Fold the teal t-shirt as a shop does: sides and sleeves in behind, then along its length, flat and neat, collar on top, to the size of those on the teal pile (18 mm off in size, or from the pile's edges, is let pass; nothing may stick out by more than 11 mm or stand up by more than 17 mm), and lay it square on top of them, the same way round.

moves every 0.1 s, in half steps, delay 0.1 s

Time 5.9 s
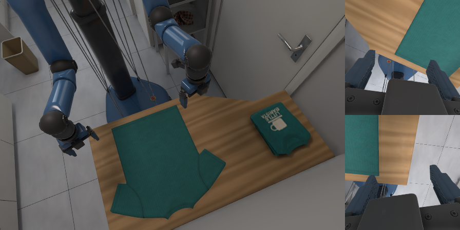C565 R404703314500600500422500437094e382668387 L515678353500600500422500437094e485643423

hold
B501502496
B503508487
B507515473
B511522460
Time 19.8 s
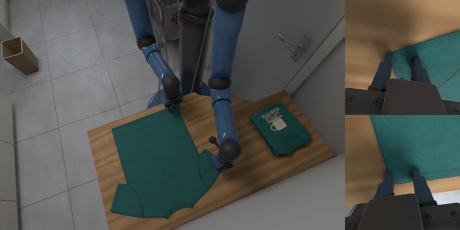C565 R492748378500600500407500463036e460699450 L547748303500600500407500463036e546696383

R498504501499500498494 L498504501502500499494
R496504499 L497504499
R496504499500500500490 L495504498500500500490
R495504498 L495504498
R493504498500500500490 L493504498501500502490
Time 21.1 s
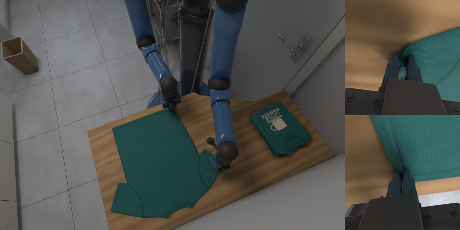C565 R489748377500600500407500462006e459699450 L544748302500600500407500462016e545696382

R493504498 L493504498500500500492
R495506498 L495506498500500500492
hold
L498504501500500500495
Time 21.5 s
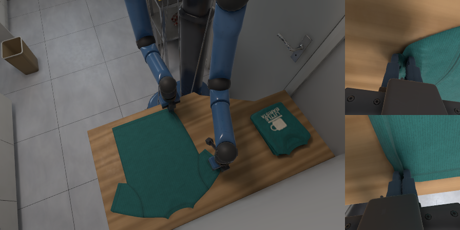C565 R489748377500600500407500462006e459699450 L544748302500600500407500462007e545695381

hold
hold
hold
R497502499 L498492501497502499500
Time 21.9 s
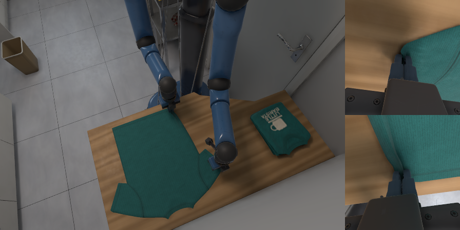C565 R489748377500600500407500462006e459699450 L543747302500600500407500462005e545696382

R497498499497502499500 L497480499495502498490
R497492499 L495468498492500496500
R496488501497500497495 L493462498492500496500
R496486499496500495500 L490456497490500495500
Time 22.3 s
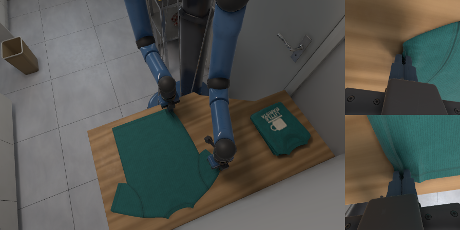C565 R488746377502600498407501463006e458699451 L542741301502600494407500463004e544696384

R496484499496500495500 L485454495487500494500
R495484498495500493500 L480452490487500494500
R492484496497500491500 L475452490487500494500
R490484495499500490500 L468452488487500492500
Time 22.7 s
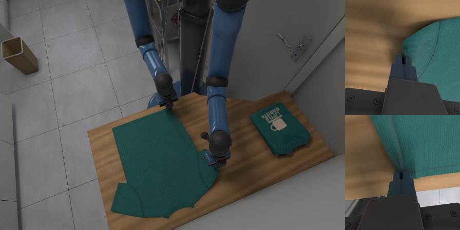C565 R487743376507600495407505463004e457699453 L538731300507599484407501463004e542696385

R488484496500500487500 L461454486487500492500
R488484496499500485500 L455456482487500492500
R485486495501500485500 L450458479487500492500
R483488493503502484500 L445464477488502491500
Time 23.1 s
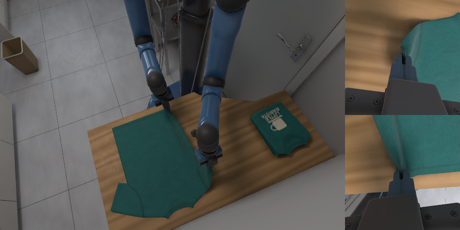C565 R484739375516599495408513463004e456700453 L530722297513596476407503463004e540696383

R482490491504502482500 L440470474488502491500
R482492491504500482500 L436480474491500493500
R480494492504500482500 L434488475494500494500
R480496492506500481500 L435496472494502496500
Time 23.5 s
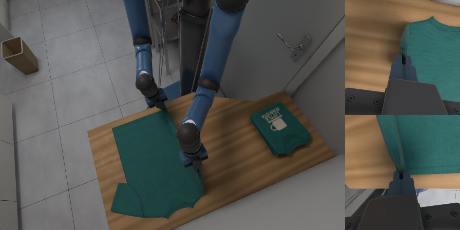C565 R480737373531595498411528464004e454699452 L514716290519593468407506463004e531693377

R480500492509500482500 L435504472496502495500
R480502492509500484500 L436512474499500496500
R483504493508500487500 L441518478501500497500
R490502495504500492500 L466512487
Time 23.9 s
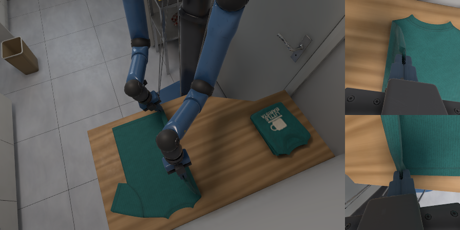C565 R476738371543590504415541466004e452699448 L501718284522592467408509463004e524688371

R497500499501500497500
hold
hold
R501500502
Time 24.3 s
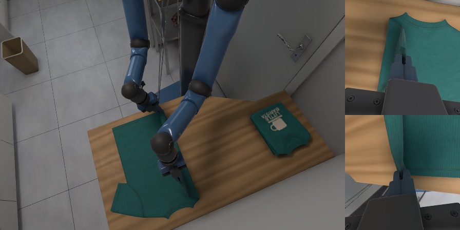C565 R475738371544590505416543467004e452699447 L499719284522592467407509463004e523688371

hold
hold
hold
R501500502
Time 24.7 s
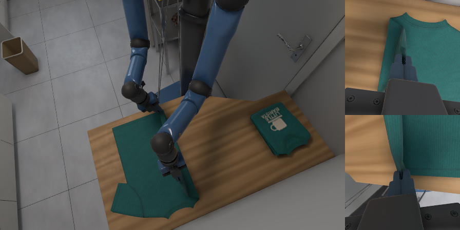C565 R475738371544590504416543467004e452699447 L499719284522592467407509463004e523688371

hold
hold
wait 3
R500500500
R497500499501500497500 L495502498
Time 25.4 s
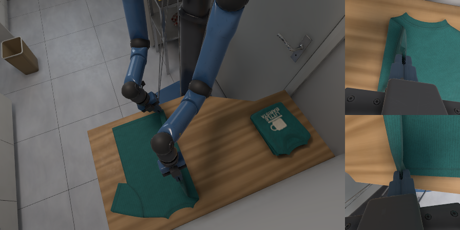C565 R475738371544590504416542467004e452699448 L499719284522592467407509463004e523688371

R492500496504498492500 L473514490499500498500
R487502494507498489500 L454528482501498497500
R485506493509498488500 L451538481503498497500
R485510495509498490500 L456542484504500499500
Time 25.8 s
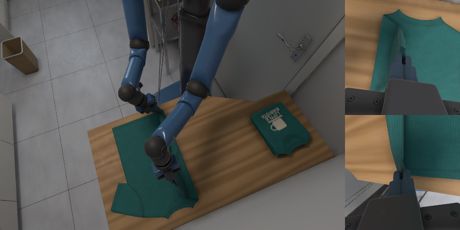C565 R473739370550586509420550468004e451698444 L491724281524592468408511462004e518684367

R485510495507498491500 L464544487505500502500
R490510495506498494500 L471544489507500502500
R493512498505498496500 L478542491507500502500
R493512498504498499500 L483540493505500502500
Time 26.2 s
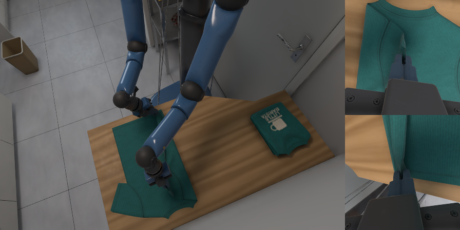C565 R470741369554583514423555469004e449697440 L484734278524593473408512462004e514679361

R493510498504498499500 L485538495503500503500
R495508498504498499500 L488534496503500501500
R497508499504498501500 L492532496504500501500
R497506499503498501500 L495524498
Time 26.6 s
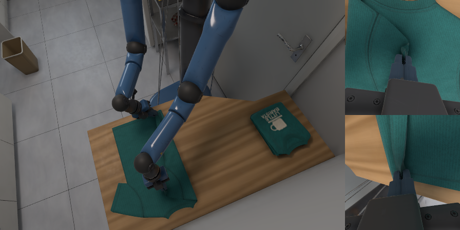C565 R469744369554582518424557470004e449696438 L482743277523594476408513463004e511675358

L498512501503500501500
L500502500501500502500
R501500502
hold
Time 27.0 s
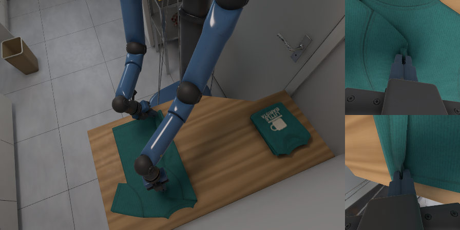C565 R469744369554582518424557469004e449696437 L481744277522595477408512463004e511674357

hold
hold
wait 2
R502496499 L505488502
R504494501 L508478504
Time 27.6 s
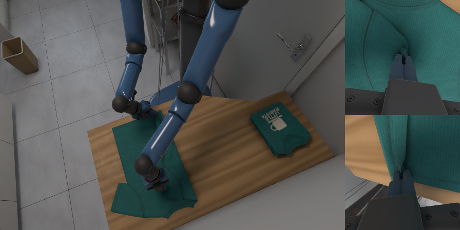C565 R469744369554582518424557469004e449696437 L482743277522595477408512463004e511675357

R508494504 L512474504
R510494505 L515474507
R512496504 L518482509
R510498505 L515496507
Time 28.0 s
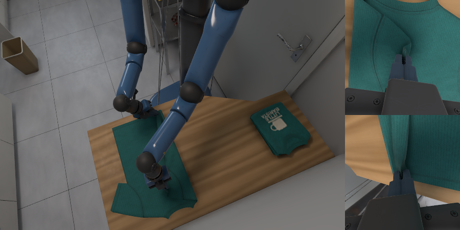C565 R471743369554582518424557469004e449696438 L484738278522595477408512463004e513677359

R508502504 L510512503
L503522501
R500502500 L500526500
R500502500 L497520499
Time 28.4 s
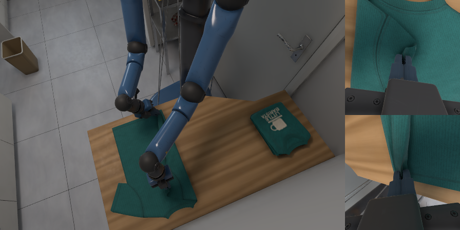C565 R472743370554582518424557469004e450696439 L486742279522595477408512463004e515679361

L498510501
R500500500
L500500500
hold
hold
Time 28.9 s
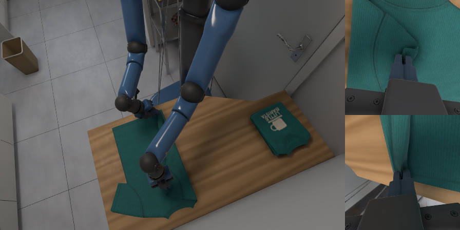C565 R472743370554582518424557469004e449696439 L486744279522595477408512463004e514678360

hold
R497500499 L493498498
R493502498 L485496495
R490502497 L480498492
R492500496500500500517 L483502493500500500516
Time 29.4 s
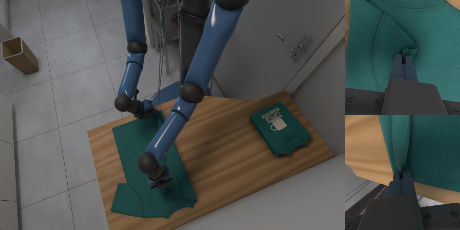C565 R471744370554582518424557469004e449696438 L484743278522595477408512463004e513677359

L490502497
hold
hold
hold
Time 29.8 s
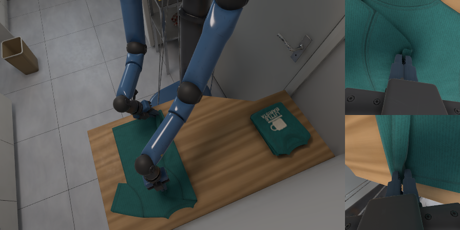C565 R470744369554582518424557469015e449696438 L482744277522595477408512463010e511675358

hold
R498500501
hold
hold
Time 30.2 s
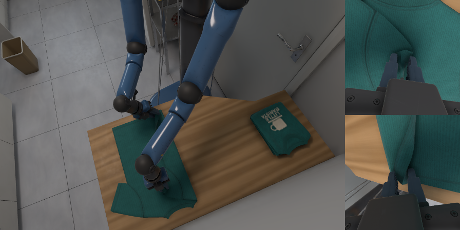C565 R470744369554582518424557469021e449696438 L482744277522595477408512463020e512675358

hold
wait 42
R492498496499500503500 L490498497499500503500
R485498493498500505503 L482498491495500504503
R480498492498500507500 L478498491494500506500
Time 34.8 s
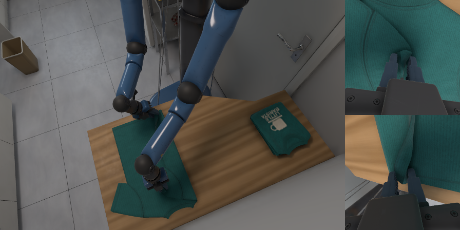C565 R469744368552584517423555469021e449696437 L480744276521595475408510462020e511674357

R476498493497500510500 L475498490493500509504
R473498490495500510500 L473498488491502510500
R473500490495500510500 L471498489489502510500
R473498488494500513500 L471496489487500511500
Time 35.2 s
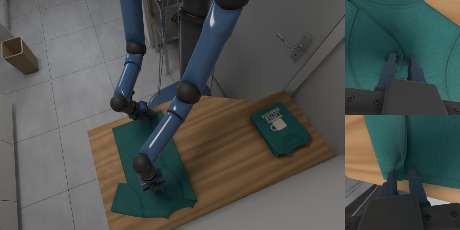C565 R464743366547587515419549467024e448696437 L475744274515594470407502463024e510674357

R473492488492500513504 L471492489486500509504
R471484489490502514500 L471486491488500508500
R471476489488502515504 L474478492488500508503
R473468488488502515500 L476468493490498508500
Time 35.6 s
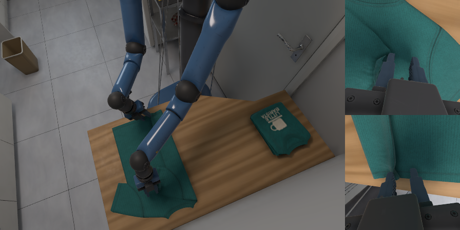C565 R456740363536593508414537465032e448696437 L468740272507591460408491463031e509676360

R473464490486502515504 L477462495492498507504
R476462492486502515500 L478460497493500505500
R480464492488502513500 L483464500494500502500
R487478494 L491478499
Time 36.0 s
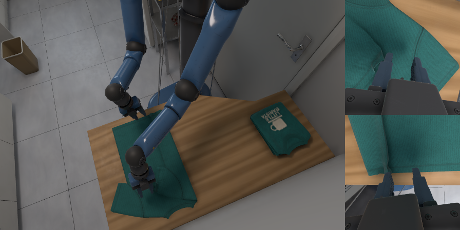C565 R451732361526597498410523463036e448696439 L463732271504589455408486463035e509676362

R495492498499500503500 L497492499
hold
R502500499
hold
